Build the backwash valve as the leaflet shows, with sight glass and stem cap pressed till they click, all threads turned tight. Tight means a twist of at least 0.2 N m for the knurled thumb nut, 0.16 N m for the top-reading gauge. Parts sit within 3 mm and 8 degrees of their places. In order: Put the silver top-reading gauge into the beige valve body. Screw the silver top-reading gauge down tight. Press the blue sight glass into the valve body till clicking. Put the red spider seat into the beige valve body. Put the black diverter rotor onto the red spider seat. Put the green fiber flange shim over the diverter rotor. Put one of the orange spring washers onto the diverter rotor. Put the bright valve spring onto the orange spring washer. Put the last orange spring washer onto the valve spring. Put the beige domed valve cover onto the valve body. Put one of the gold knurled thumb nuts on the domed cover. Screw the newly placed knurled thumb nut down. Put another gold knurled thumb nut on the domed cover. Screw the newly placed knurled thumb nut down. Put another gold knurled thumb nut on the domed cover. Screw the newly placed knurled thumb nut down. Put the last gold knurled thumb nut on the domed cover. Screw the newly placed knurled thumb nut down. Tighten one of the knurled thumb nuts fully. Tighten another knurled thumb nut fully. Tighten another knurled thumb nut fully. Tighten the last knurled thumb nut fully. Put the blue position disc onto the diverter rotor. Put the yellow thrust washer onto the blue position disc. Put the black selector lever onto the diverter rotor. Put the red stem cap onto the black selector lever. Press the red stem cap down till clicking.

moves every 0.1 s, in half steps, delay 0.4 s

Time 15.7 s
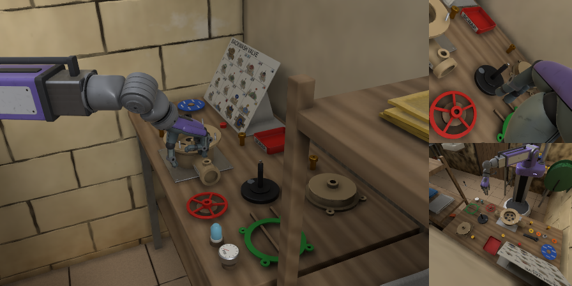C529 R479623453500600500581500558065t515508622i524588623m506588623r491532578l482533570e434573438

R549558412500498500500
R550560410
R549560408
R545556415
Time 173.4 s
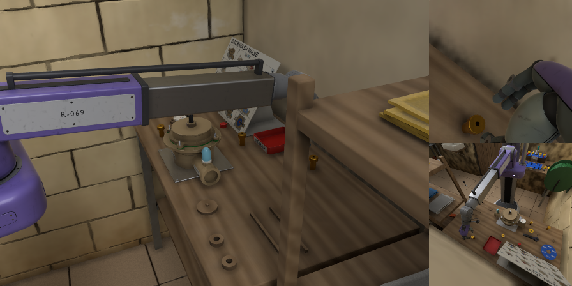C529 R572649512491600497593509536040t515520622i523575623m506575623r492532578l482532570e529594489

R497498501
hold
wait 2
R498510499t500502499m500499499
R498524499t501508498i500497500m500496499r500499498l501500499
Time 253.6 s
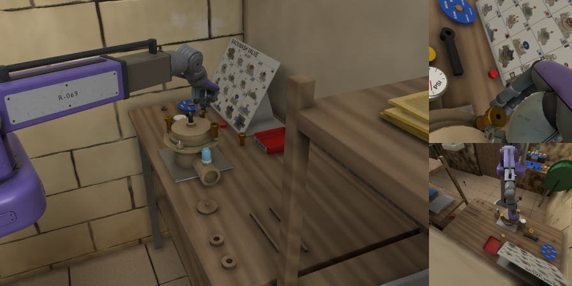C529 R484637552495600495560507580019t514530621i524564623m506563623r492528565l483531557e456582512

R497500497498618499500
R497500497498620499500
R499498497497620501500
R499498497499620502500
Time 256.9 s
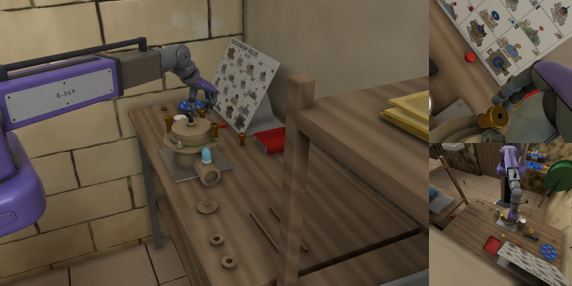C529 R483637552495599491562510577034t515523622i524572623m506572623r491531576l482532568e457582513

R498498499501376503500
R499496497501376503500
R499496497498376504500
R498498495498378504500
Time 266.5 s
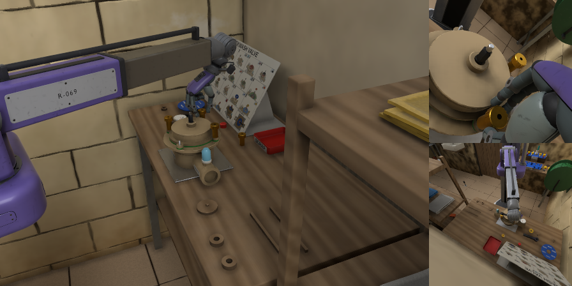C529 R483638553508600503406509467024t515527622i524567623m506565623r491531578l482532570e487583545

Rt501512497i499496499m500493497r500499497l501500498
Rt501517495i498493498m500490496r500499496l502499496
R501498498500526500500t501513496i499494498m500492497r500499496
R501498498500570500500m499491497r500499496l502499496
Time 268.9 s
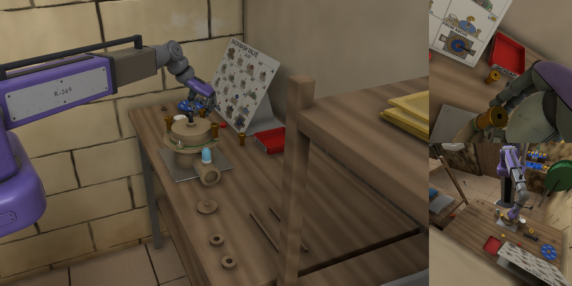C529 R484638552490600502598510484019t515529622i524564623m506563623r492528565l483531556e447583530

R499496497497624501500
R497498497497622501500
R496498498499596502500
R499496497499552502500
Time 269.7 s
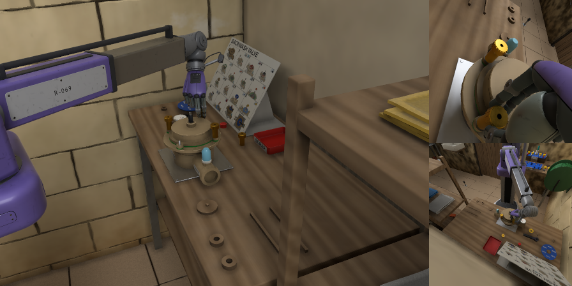C529 R483638552501600509491509401019t515529622i524564623m506563623r492528565l483531556e467583555

Rt500503499i500498499m500498499
Rt499500500i501500500m501501500r500499501
R501498498500498500500
R501498498500490500500t499500500i500501500m500501500
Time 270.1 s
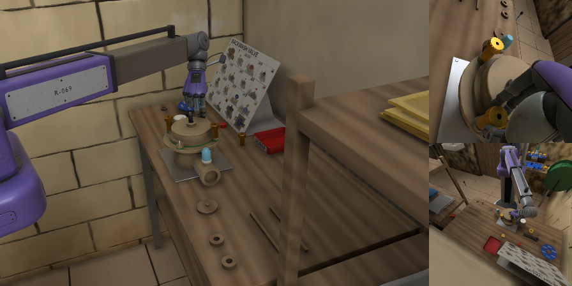C529 R483638552501600509490509401020t516529622i524564623m506563623r492529564l483531556e467583555

R502498496500452500500t499499500m500502500
R502498496500410500500t500497500i500503500m500504500
R502498496500384500500t500495500i500505500m500510500r500500503l500499503
R501498498501378498500m500510500l500500505
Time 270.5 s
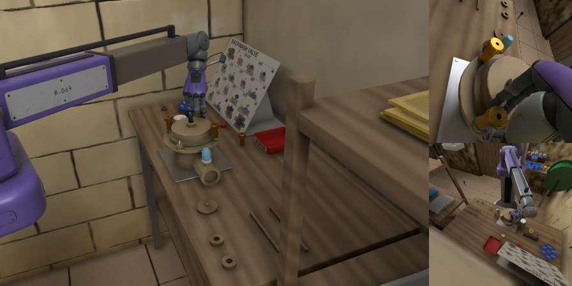C529 R483638552501600509492509401022t515527622i525565623m506564623r492528565l483531556e467583555

R501498498503378499500t500498500i499503500m500509500r499502507l499501510
R501500498503378499500m501506500r499501506l499501507
R501500498501378498500t500501500m500502500r499501505
R501498498501378498500m500498500r500501503l500501502
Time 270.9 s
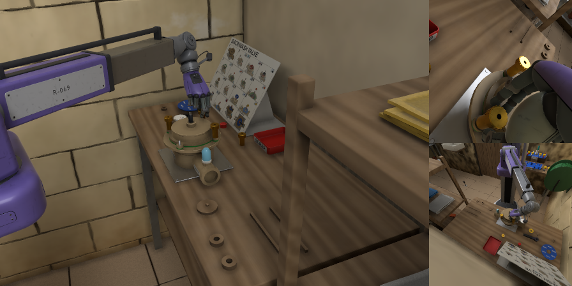C529 R483638552494600507559509420032t515523622i525570623m506570623r492528568l483530559e454583547

R501498498503376499500m500496500r500501503l500501502
R500498500504376500500l500501502
R500496500504378502500r500501503l500501505
R500496500502380501500
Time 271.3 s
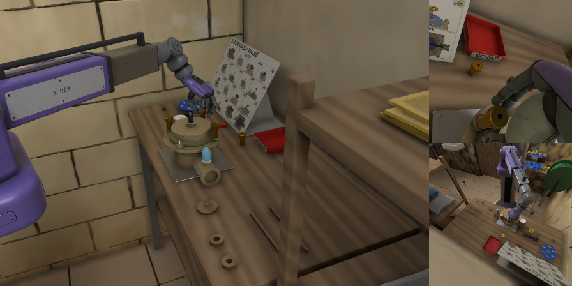C529 R483638552490600499599510492035t515523622i524571623m506575623r491529574l482531565e447583530

R501496498504378502500
R501496498504378502500
R500496500504378502500
R498496499504378502500
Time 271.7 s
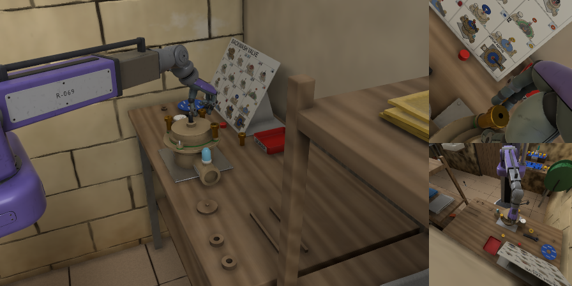C529 R483638553493599492570511571033t515524622i524571623m507572623r492531578l482532570e454583515

R498496499503378503500
R498496499500376504500
R499498497500376504500
R497496497500378504500
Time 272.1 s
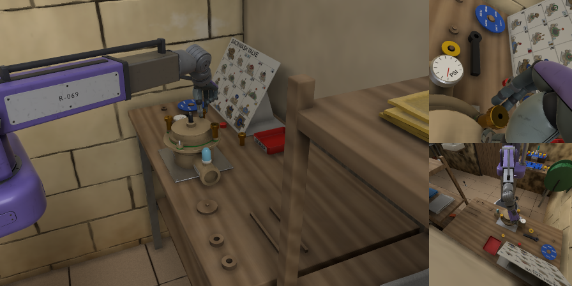C529 R483638553502599490493510599033t515524622i524571623m507572623r492531579l482533571e470583512

R497496497499378502500
R499496497499378502500
R500498496499376502500
R500496496497386503500
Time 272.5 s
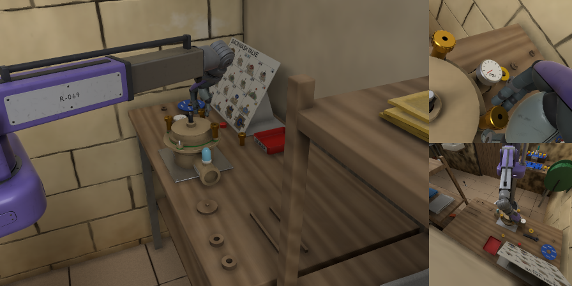C529 R483638553508600495420510559033t515524622i524571623m507572623r492531579l482533571e485583524

R500496496497426503500i501500500
R502496490497468501500i502500500
hold
hold
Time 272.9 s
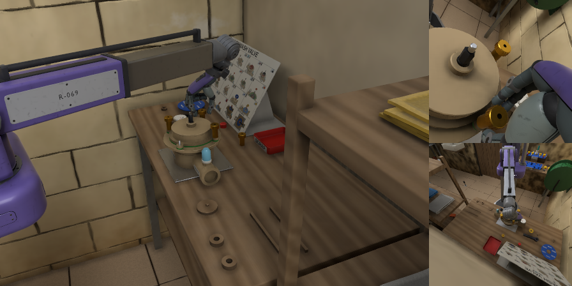C529 R483638553509600503403510480033t515524622i521572623m507572623r492531579l482533571e487583542

R499498497i502500500
hold
hold
R496500500
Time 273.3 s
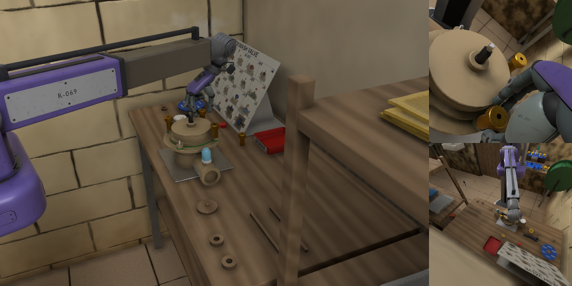C529 R483638552508600504406509466033t515524622i523571623m507572623r492531579l482533571e487583544

hold
Ri500501500
hold
Ri500502500
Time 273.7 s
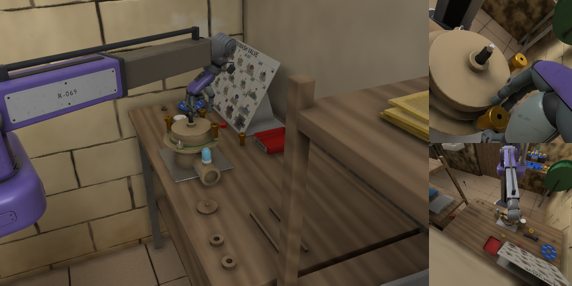C529 R483638553508600503406509466033t515524622i524571623m507572623r492531579l482533571e487583545

hold
Rt500503499i499499500m500498500
Rt500506499i499497500m500496500
Rt500505500m500496500
Rt500501500i500497500m500496500
Rt500498500i500497500m500496500
Ri500497500m500496500
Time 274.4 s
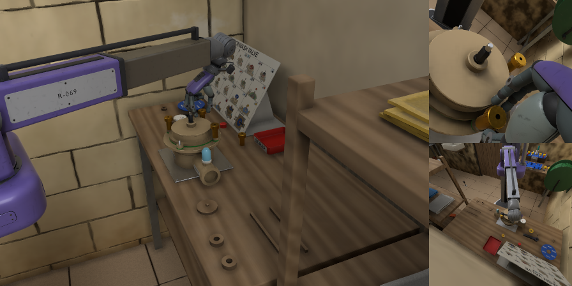C529 R483638553508600503406509466029t515526622i524570623m507570623r492531579l482533571e486583545

Rt500499500i500496500m500496500
Ri500496500m500496500
Ri500496500m500496500
Ri500495499m500495500
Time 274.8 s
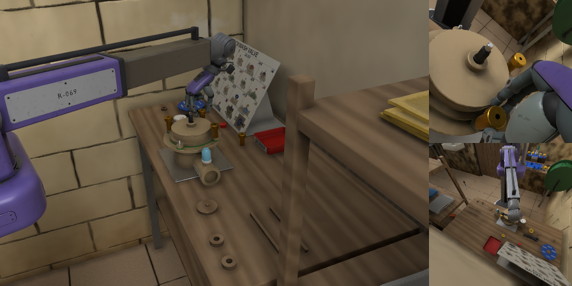C529 R483638553508600503406509466026t515525622i524567623m506565623r492531579l482533571e486583545

Rt500504499i500499499m500499499r500500499
Rt501511497i499496499m499497498r500499497l501499498
Rt501517495i498493498m499494496r500499496l501499496
Rt502518495i498491498m499491496r500499496l502499496
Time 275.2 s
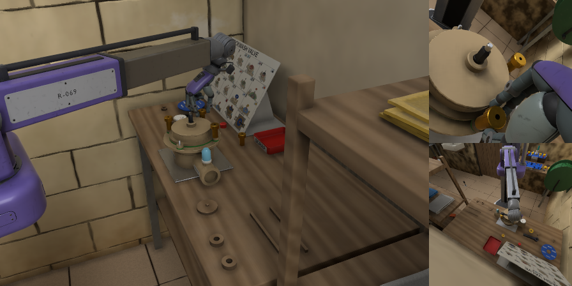C529 R482638553508600503406509466023t515525622i524564623m507561623r492531579l482533571e486583545

R501498498500518500500i499490498r500499496l502499496
R501498498500562500500m500492497r500499496l502500496
R501498498500602500500i499489498m500493498r500499496l501499496
R501498498500620500500i498489497r500499496l501499496
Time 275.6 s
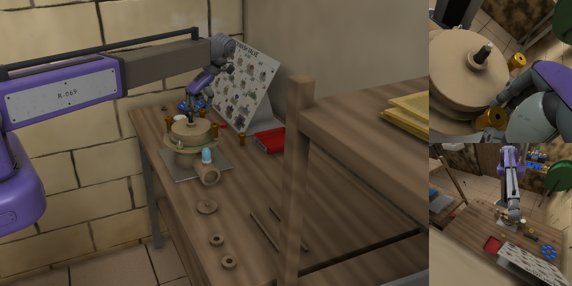C529 R483638553508600503406509466019t515528621i523564623m506560622r492530575l482532567e487584545

R499498497501622498500r500499496l500499496
R500498496503624499500
R500498496503624499500t505517494m500494497r500499496l500500498
R500498496502624501500i498492498r500499496l500501498
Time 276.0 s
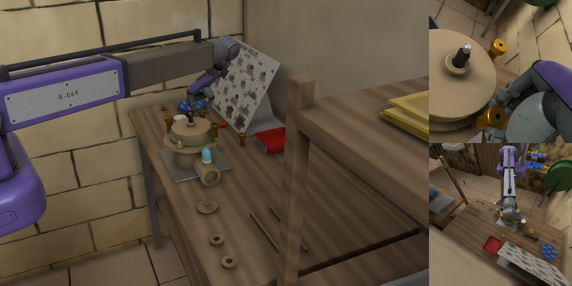C529 R483638553509600497403509524018t513528622i525563623m506559622r492529572l484530562e489583534

R500498496500622500500
R498498495501622498500
R498498495501622498500t507517495i498490498r500501498
R495498496501624498500
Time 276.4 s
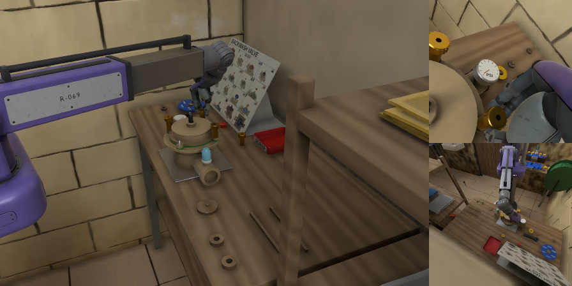C529 R483638553504600491455510589018t512528622i524562623m506560622r492528568l483530558e479583517

R495498496501624498500
R495498496499624497500t506516495r500501497l501500500
R495498497499622497500
R495498497499624497500
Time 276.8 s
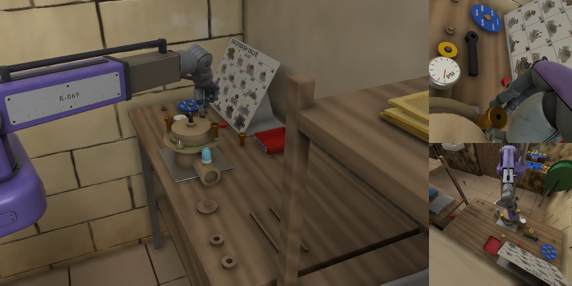C529 R484638553495599491538510592018t513529621i524563623m506560622r492528566l483531557e462583512

R495498497499624497500
R494498499499624497500
R494498499499622497500t507516495i498489497
R494498499498624499500
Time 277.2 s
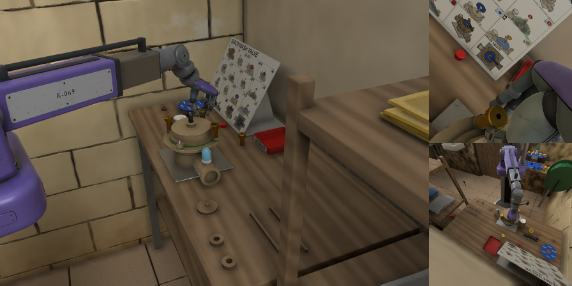C529 R484638552490599497594510531018t513529621i524563623m506561622r492529564l484531556e449583521

R495498502497622501500
R497498503499624502500
R497498503500624500500
R497498501497624501500t504514495i498485496m500492498
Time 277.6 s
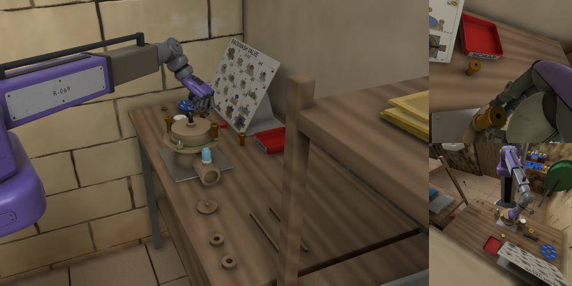C529 R483638552492600505586509449018t514530622i524564623m506561622r492529564l483531556e448583539

R500498500497604501500
R500498500499562502500
hold
hold
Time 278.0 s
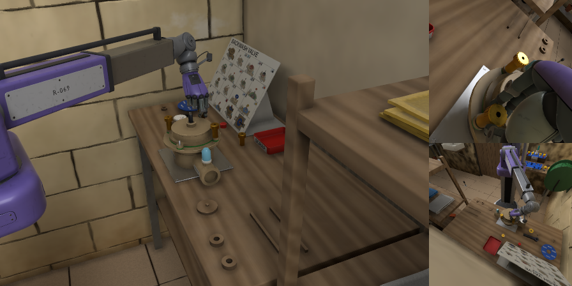C529 R483638552499600509517509402016t516531621i524564623m506560622r492529564l484531557e461584553

Rt504514496i497487497m500492497
Rt502506499i499495499m500497499r500500499
Rt501500500i500501500m500501500r500500501
Rt501500500r499500500
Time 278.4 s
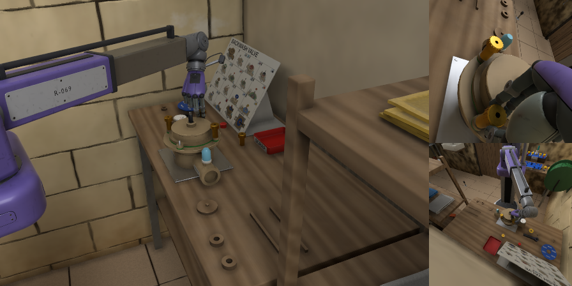C529 R483638552501600509490509401018t514530622i524564623m506560623r493529564l483531556e467584555

Rt500500499i500501500m500501500r500500499
R501498498t500498500i500501500m500501500r500500499
Rt500497500i500503500m500503500r500500501l500500501
Rt500494501i500506500m500508500r500500505l499500504
Rt500493501i499507500m500511500r499501508l499500508
Rt501495500i499507499m500511500r499501509l499501510
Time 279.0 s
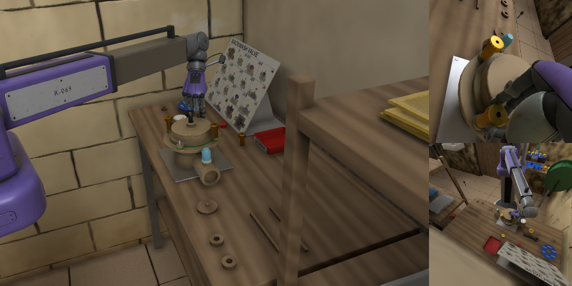C529 R483638553501600509490509401020t514529621i525565623m506562623r492529564l484531557e467584555

Ri499506499m500510500r499502508l499501508
Rm500504500r500502506l499501506
Ri500501500r500501504
Rm500499500l500501502
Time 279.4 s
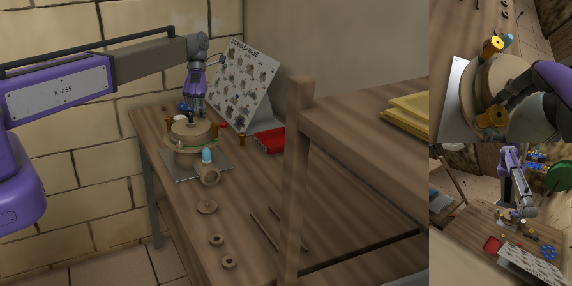C529 R483638553501600509490509401032t514523622i524570623m506569623r492529570l483531562e467583555

hold
hold
R501498498i500499500
R501486498504500500500
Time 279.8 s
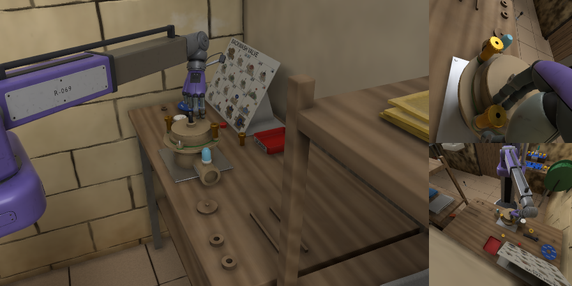C529 R483638552501600509490509401038t515521622i523574623m506575622r492531578l482532570e467583555

R502472496512496499500
R511460496505474498500
R522456499496448500500
R531466503491426500500
R536480503496416498500
